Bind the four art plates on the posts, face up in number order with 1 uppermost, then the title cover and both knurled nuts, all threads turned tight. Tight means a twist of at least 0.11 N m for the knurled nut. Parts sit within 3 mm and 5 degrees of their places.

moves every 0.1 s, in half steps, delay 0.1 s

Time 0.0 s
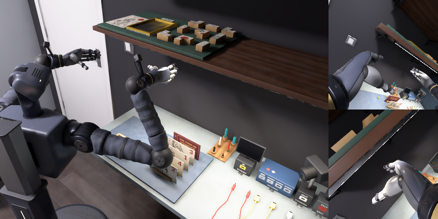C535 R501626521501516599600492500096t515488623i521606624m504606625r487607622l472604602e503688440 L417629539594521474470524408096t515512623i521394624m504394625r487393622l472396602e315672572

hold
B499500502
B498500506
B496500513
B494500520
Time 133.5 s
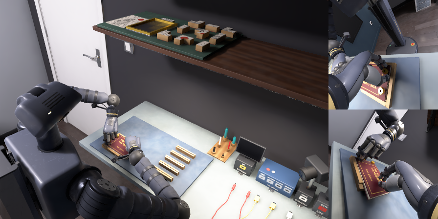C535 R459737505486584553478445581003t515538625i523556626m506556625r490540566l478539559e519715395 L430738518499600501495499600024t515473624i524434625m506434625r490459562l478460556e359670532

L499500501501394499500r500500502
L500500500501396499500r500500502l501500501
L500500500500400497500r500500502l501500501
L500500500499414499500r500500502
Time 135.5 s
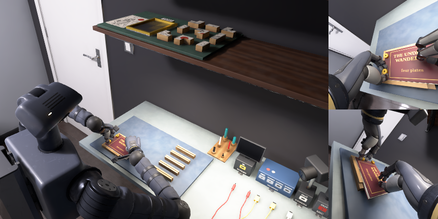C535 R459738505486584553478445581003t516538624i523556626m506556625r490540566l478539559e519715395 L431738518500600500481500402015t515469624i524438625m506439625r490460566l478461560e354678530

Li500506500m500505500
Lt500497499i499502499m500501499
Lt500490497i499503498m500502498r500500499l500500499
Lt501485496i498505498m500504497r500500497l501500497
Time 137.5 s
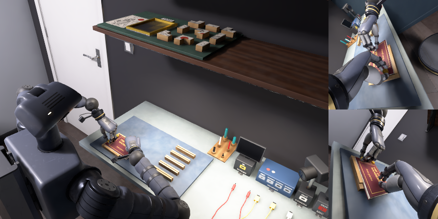C535 R459738505486584553478445581003t515538624i523556626m506556625r490540566l478539559e519715395 L430738518500600500415500553010t516467624i524441625m506442625r490458556l478458551e335670523

L500500500500604500500
L501500501501606501500
L501500501501606501500e595502527
L500500500500606503500
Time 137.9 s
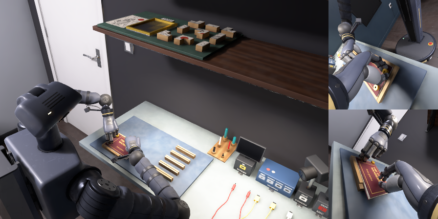C535 R459738505486584553478445581003t515538624i523556626m506556625r490540566l478539559e519715395 L430738518501600500476500597010t516467624i524442625m506442625r490458556l478458551e351671530

L500500500501606501500e590496515
L501500501501606501500e587490509
Rt499491503 L501500501501606501500
L500500500501602501500t499487496r499499499e567488502
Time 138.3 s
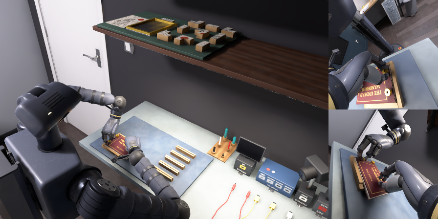C535 R459737505486584553478445581004t515537624i523556626m506556625r490540566l478539559e519715395 L430738518501600500552500585010t516467624i524442625m506442625r490458556l478458551e370670533

Re500500500 L500500500501590501500
L501500501501570501500t499492498i499505499m500504499
L501500501501542501500t500498500i500501500m500501500r501500500
L500502500500508500500t500501500i500499500m500499500r501501501
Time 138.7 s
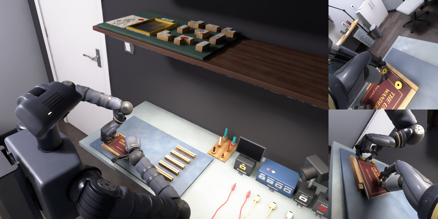C535 R459737505486584553478445581003t515538625i523556626m506556625r490540566l478539559e519715395 L430738518500600500591500541011t516468624i524441626m506442625r490457556l478458551e381668533

L500500500500468500500t500502500i500498500m500498500
Rt500491501 L499500501500434500500t500503499i500497499m500496499
Rt500490501 L500500503501412499500t500504500i500496500
L500500503500398500500t500503500i500496500m500496500l500500501
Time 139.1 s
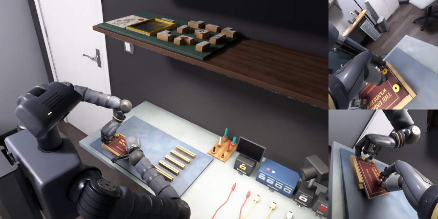C535 R459737504486584553478445581003t515538624i523556626m506556625r490540566l478539559e519715395 L431738518500600500575500567017t516471624i524439625m506439625r491458556l478458551e379669533

L499502501500394500500t500501500i500496500m500496500r500501504l500501503e429502497
L500500500500394500500
L500500500499394499500r499501507l501502505
L500500500500394497500t499500500l500501503e402498480
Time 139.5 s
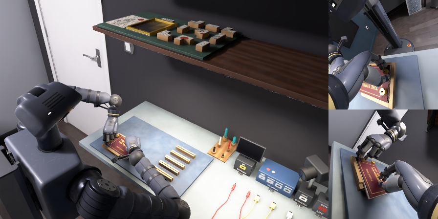C535 R459738505486584553478445581003t515538624i523556626m506556625r490540566l478539559e519715395 L431738518499600500505500600023t516472624i524434625m506434625r491459560l478459553e364670532

L499500501501394499500r500500504
L500500500500394500500r500500502l500500502
L500500500499396499500r500500502
Rt499491503 L500500500500400497500e429488468
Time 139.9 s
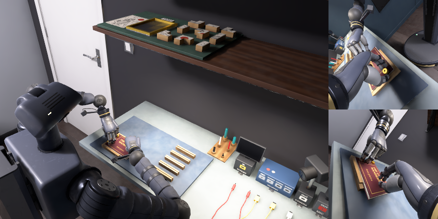C535 R459738505486584553478445581004t515537624i523556626m506556625r490540566l478539559e520715395 L430738518499600500432499573023t515472624i524434625m506434625r490460565l478460557e344670527

Rt499492503 L499500499501414499500l500500502
L501500499501426499500
L501500499500430500500l501500501
L501500499499432499500l501500501
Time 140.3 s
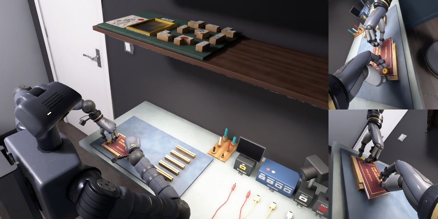C535 R459737504486584553478445581003t515538625i523556626m506556625r490540566l478539559e519715395 L430738518500600501402499519023t515472624i524434625m506434625r490460566l478461559e332668521

Rt500491501 L500502500500434500500
L501500501500434500500
Rt500490501 L501500501500428500500
L501500501500422500500e523520513
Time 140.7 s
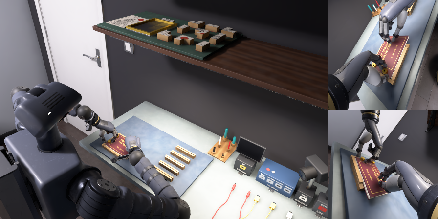C535 R459738505486584553478445581003t515538624i523556626m506556625r490540566l478539559e519715395 L430738518500600500405500470023t515472624i524434625m506434625r490460566l479461560e330669520

L501500501500418500500
L503500503500408500500
L503500503500400500500
L501500501500408500500e598524536
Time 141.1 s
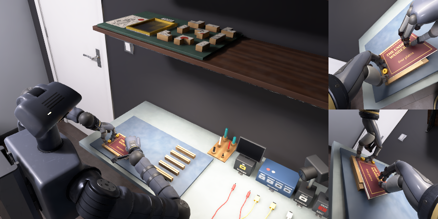C535 R459738505486584553478445581004t515537624i523556626m506556625r490540566l478539559e519715395 L430738518500600499442500418023t515472624i524434625m506434625r490460566l479461560e338674524

L501500501501426501500t500496500i500505500m500504500
hold
Rt499491503 Li499505500
Lt500501500i499505500m500504500
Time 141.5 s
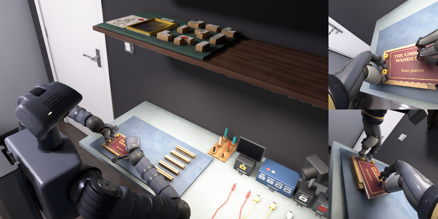C535 R459738505486584553478445581003t516538624i523556626m506556625r490540566l478539559e519715395 L431738518501600500481500402017t515470624i524438625m506437625r490460566l479461560e354678530

Rt499491503 Li500505500m500504500
Rt499491502 Li500505500m500504500
L500502500i500500499m500504500
Lt500497500i499502499m500501500
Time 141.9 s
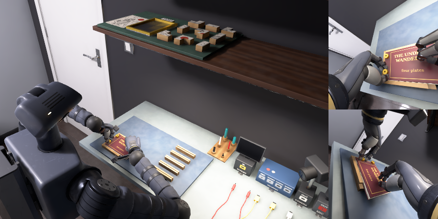C535 R459737504486584553478445581003t515538625i523556626m506556625r490540566l478539559e519715395 L431738518500600500481500402015t515471624i524441625m506442625r490460566l479461560e354678530

Lt501492498i499504498m500502498r500500498l500500498
L500500500500508500500t501494499m500501499r500500497
L500500500500534500500t500494499m500502499l500500497
L500500500500564500500t500494499i499505499m500503499r500500497
L500500500500586500500t500492498i499506499m500504499r500500497l501499498
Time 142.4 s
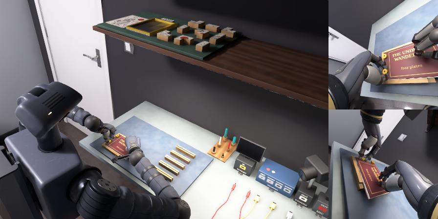C535 R459737504486584553478445581003t515538625i523556626m506556625r490540566l478539559e519715395 L431738518500600500464500407012t515469624i524442625m506441625r490460563l479460557e351677529

Rt499490501 L500502500500598500500t500490497i499506498m500504498l501499498
L499502501499592499500t500489497i499507498m500505498r500500497l501499498e428472463
L499500501499584499500t501488496i498508497l500500498
L500500500499578499500r500499497l500500498
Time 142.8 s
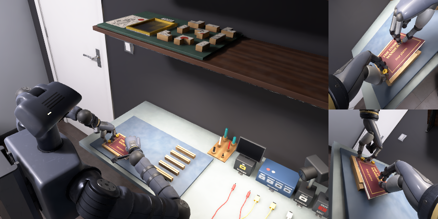C535 R459738505486584553478445581003t515538624i523556626m506556625r490540566l478539559e519715395 L430738518499600500413500450011t515468624i524442626m506442625r490460560l479459555e333672522

L499500501500572500500l500500498
L500500503500568500500t500489497r500499498l500499498
L500502503500568500500
L500500503499568499500r500499498l500499499e520494513
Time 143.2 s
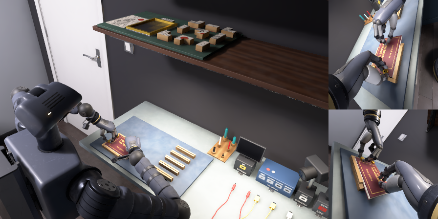C535 R459738505486584553478445581004t515537624i523556626m506556625r490540566l478539559e519715395 L430738518499600501400499501011t516468624i524442626m506442625r490459558l479459552e329670520

Rt500491503 L500500503497570500500
L500500503499576501500
L500500500500586500500
Rt500491502 L500500500500596500500
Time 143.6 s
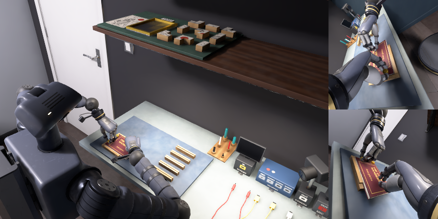C535 R459737505486584553478445581003t515538624i523556626m506556625r490540566l478539559e519715395 L430738518500600500415500553011t516468624i524442626m506442625r490458556l478458551e335669523

L500500500499604501500t500490497r499499500e582502535
Rt499491502 L500500500499606501500t499494498i499507498m500503499
L501500501500606500500i499506498
L501502501500606500500t499492498
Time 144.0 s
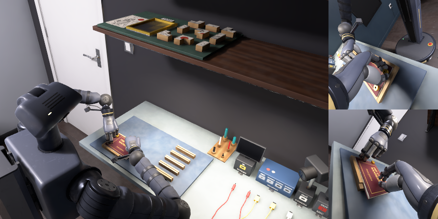C535 R459737505486584553478445581003t515538624i523556626m506556625r490540566l478539559e519715395 L430738518500600500476500597012t515469624i524442626m506442625r490457556l478458551e351671530

L501500501501604501500t500490497i499506497e590492515
L500500500501604501500t500489497i499507497m500504498e584482509
L501500501501606501500t500488496
L501500501501602501500e567488502
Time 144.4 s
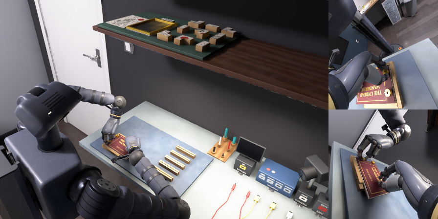C535 R459737505486584553478445581003t515538624i523556626m506556625r490540566l478539559e519715395 L430738518500600500552500585011t515469624i524443625m506442625r490457556l478458551e370670533

L500500500500590500500
L501500501500570500500t500492498i499505499m500503499
Rt499490502 L501500501501542499500t500498500i500501500m500501500
L500500500503508500500t500501500i500499500m500499500
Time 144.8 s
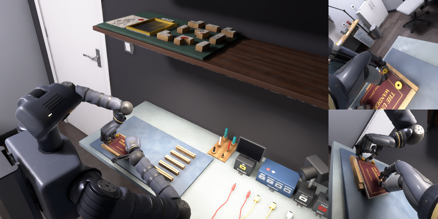C535 R459737505486584553478445581003t515538624i523556626m506556625r490540566l478539559e520715395 L430738518500600499591500541011t515468624i525442626m506442625r490457556l478458551e381669533

L500500500501468501500t500503500i500498500m500498500
L501502501500434500500t500504500i500497500m500496500e472506501
L501502501499410499500
Rt499490502 L499500501500398500500t500501500i500498499e435502500
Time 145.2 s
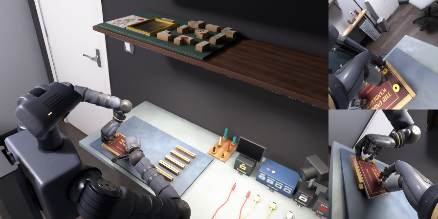C535 R459737505486584553478445581003t515538624i523556626m506556625r490540566l478539559e520715395 L431738518500600500575500567018t515472624i525439626m506439625r490457556l478458551e379669533

L499500501500394500500t500499500i500497500m500497500r500500501l500500501
L500500500499394499500t500499500i499496500r500501502l501502503e415500492
L500500500499394499500r500502506l500501503
L500500500500394500500m500499500r500501504l501502505
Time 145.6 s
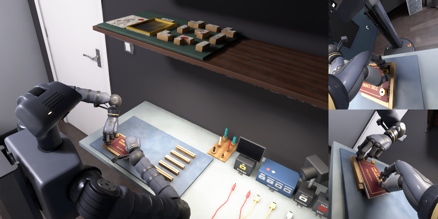C535 R459737505486584553478445581003t515538624i523556626m506556625r490540566l478539559e519715395 L431738518500600500505500600021t515472624i524435625m506435625r490458558l478459553e364670532

L500500500500394500500m500499500l500500503
L499500501501394499500r500500502l500500503e408492470
L499500501501396499500r500500502l500500502
L500500500500402497500r500500502
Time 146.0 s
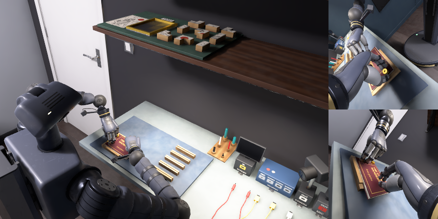C535 R459737505486584553478445581003t515538624i523556626m506556625r490540566l478539559e519715395 L430738518499600500432499573022t515472624i524434625m506434625r490459562l478460557e344670527

L501500499500414497500r500500502
L501500499500426500500r500500502l501500501
Rt499490501 L501500499500430500500
L501500499500432500500r500501501
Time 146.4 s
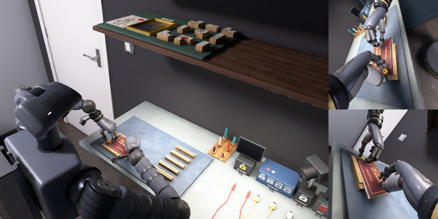C535 R459737505486584553478445581003t515538624i523556626m506556625r490540566l478539559e519715395 L430738518499600500402499520022t515472624i524434625m506434625r490459565l478460559e332669521

Rt499489502 L499502499500434500500r500501501l500501501
Rt499490502 L500500500500432500500
L501500501500428500500
L503500503500424500500
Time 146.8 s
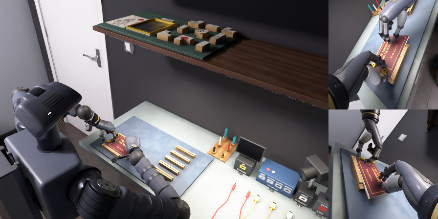C535 R459738505486584553478445581004t515537624i523556626m506556625r490540566l478539559e519715395 L430738518499600500405499469022t515472624i524434625m506434625r490460566l478461560e329670520

L503500503500418500500
L503500503501408499500
L501500501501400499500
Rt500491503 L501500501500408500500
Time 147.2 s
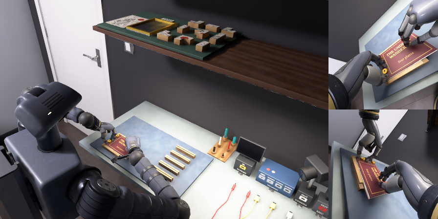C535 R459738505486584553478445581004t515537623i523556626m506556625r490540566l478539559e519715395 L430738518500600500442500418022t515472624i524434625m506434625r490460566l478461560e338673525

L503500500500426503500t500496500i500505500m500505500
L500502500500462503500
Rt499491502 Li500505500m500505500
Rt499491502 L499502501500502500500t500497500i500506500m500505500
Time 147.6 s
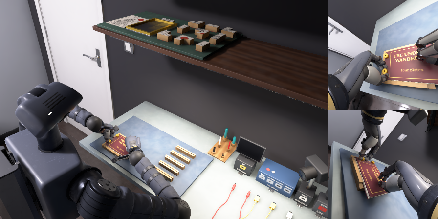C535 R459737505486584553478445581003t516538624i523556626m506556625r490540566l478539559e519715395 L431738518500600500481500402015t515469624i524439625m506438625r490460566l478461560e354678530

Lt500502500i500505500m500501500
Lt499500500i500501500m500501500
L500500500499500501500t500494498i499502498m500503498r500500499l501500499
L500500500t501489497i498505497m499506497r500500497l501500497
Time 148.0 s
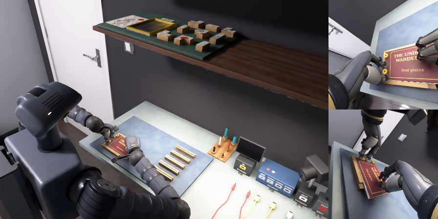C535 R459737505486584553478445581003t515538624i523556626m506556625r490540566l478539559e519715395 L430738518500600500480500402014t515469624i524441626m507439626r490460566l478461560e354678530

Lt501493498i499504498m500504498
L500500500500508500500t501492498i499505499m500505498r500500497l501500497
L500500500500534500500r500500497l501499497
L500500500500562500500
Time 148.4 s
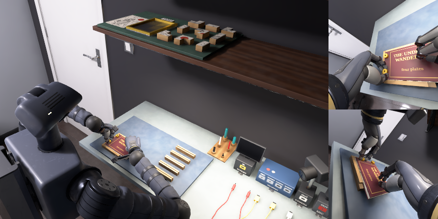C535 R459737505486584553478445581003t515538624i523556626m506556625r490540566l478539559e519715395 L431738518500600500475500403012t515468624i524441625m507440625r490460562l479461557e353678530

L500500500500586500500r500500497l500500498e412470468
L500500500500596500500t500490497i499505498r500499497l500500498
Rt499491502 L500500500500592500500t500489497i499506498l500500498
L500500500499584499500t500488497m499505498r500499498l500499498
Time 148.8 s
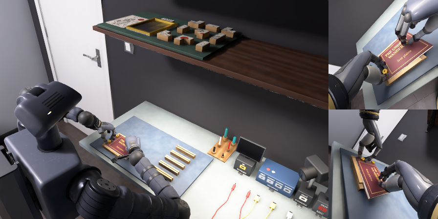C535 R459737505486584553478445581003t515538624i523556626m506556625r490540566l478539559e519715395 L430738518499600500422499437011t516467624i524441625m507441625r490460559l479460554e337673524

L500500500499578499500i499507498m499506498r500499498
Rt499490502 L500500500499572499500l500499499
L501500501500568500500t500488496r500499499l500499499
L500500503500568500500e509492508
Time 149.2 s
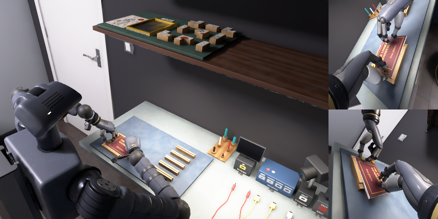C535 R459737505486584553478445581003t515538624i523556626m506556625r490540566l478539559e519715395 L430738518499600500401499488011t515467624i524442625m506441625r490459557l478459552e329670519

L500500503500570500500
L501500501500570500500r499499499l500499499
L500500500500576500500
L500500500500588500500
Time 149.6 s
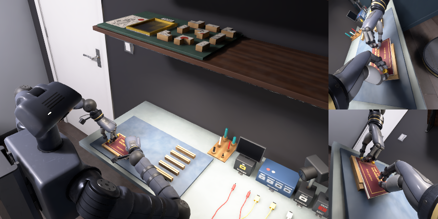C535 R459737505486584553478445581003t515538624i523556626m506556625r490540566l478539559e519715395 L430738518499600500408499539011t516467624i524441626m506441625r490458556l478458551e333669522

L503502500500598500500e569500534
L503502500500604500500
L501500499499606501500
L501500499499606501500
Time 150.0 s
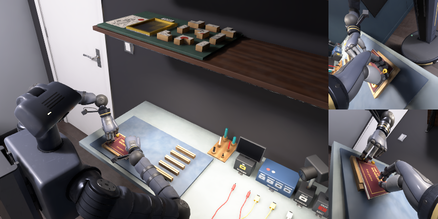C535 R459737505486584553478445581003t515538624i523556626m506556625r490540566l478539559e519715395 L430738518501600501457500590011t516467624i524442626m506441625r490457556l478458551e346670528

L501500499501608501500e597502521
L501500499501608501500t498488496m500505498r500499500
L501500499500606503500e591484510
Rt500490502 L501502499500606503500
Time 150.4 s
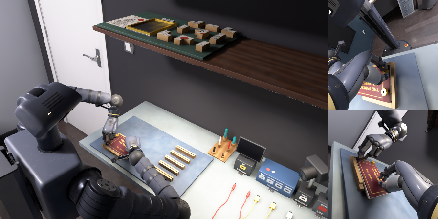C535 R459737505486584553478445581003t515538624i523556626m506556625r490540566l478539559e520715395 L430738518501600500534500594011t516467624i524442626m506442625r490457556l478458551e365671533

L501500499501604501500
L501500499501592501500e552490499
L501500499501572501500t499492498i499504499m500503499
L501500499503544503500t500498500i500501500m500501500
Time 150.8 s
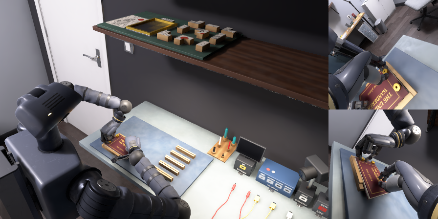C535 R459737505486584553478445581003t515538624i523556626m506556625r490540566l478539559e520715395 L430738518501600499587500550011t515467624i524442626m506441625r490457556l478458551e379668533

L500500500501510501500t500501500i500499500m500499500
L500500500501470501500t500502500i500498500m500498500
L500500500501436501500t499503500i500497500m500496500
L500502500500412500500t499504500i500496500m500496500e458506502
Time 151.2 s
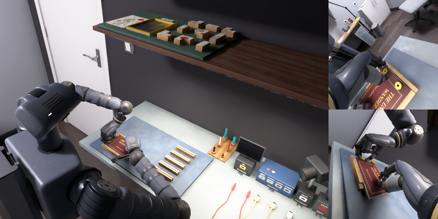C535 R459737505486584553478445581003t515538624i523556626m506556625r490540566l478539559e520715395 L431738518500600500584500554015t516470624i524439626m506440626r490457556l478458551e381668533

L499502501500398500500
L499500501500394500500t500501500i500496500m500497500r500502503l501502503
L499500501500394500500r500501503l500501503e415504492
L499500501500394500500r500502507l501502506
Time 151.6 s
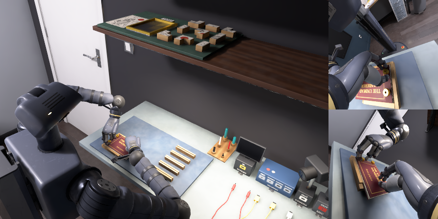C535 R459737505486584553478445581003t515538624i523556626m506556625r490540566l478539559e520715395 L431738518500600500524500597022t515473624i524435626m506435626r490458557l478459552e368670533

Rt499491502 L500500500500394500500r500500504l500501503
L500500500501394499500i499500499r500500502e404496474
L499500501501394499500r500500502l500500502
L499500501501396499500
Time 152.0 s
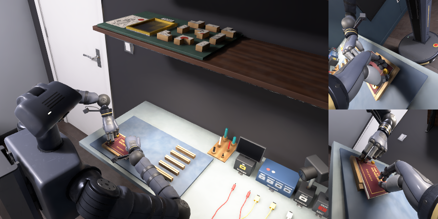C535 R459737505486584553478445581003t515538624i523556626m506556625r490540566l478539559e519715395 L431738518499600500447499585023t515472624i524434625m506434626r490458562l478460556e349670529

L499502499500402497500
L500502497500414497500r500500502l501500502
L501500499500426500500
L501500499500432500500
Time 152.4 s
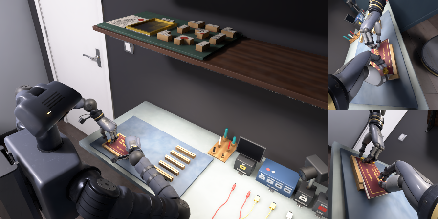C535 R459737505486584553478445581003t515538624i523556626m506556625r490540566l478539559e519715395 L430738518500600500405500532023t515472624i523434625m506434626r490459565l478460559e333669522

L500500500500432500500r500501501
L500500500500432500500
L501500501500432500500
L501502501500430500500
